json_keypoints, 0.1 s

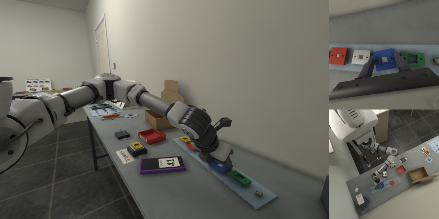R 763 -182 29, 63 -6 -78, -8 -100 1, 55. Camera 318 -381 328, 66 71 -24, 73 -69 -2
{"arm": {"points": [687.7, -175.1, 122.0, 765.8, -144.1, 28.3, 760.0, -219.4, 29.0]}}

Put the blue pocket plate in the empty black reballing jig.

{"arm": {"points": [687.8, -175.1, 125.0, 765.7, -145.6, 31.4, 760.1, -217.9, 32.0]}}
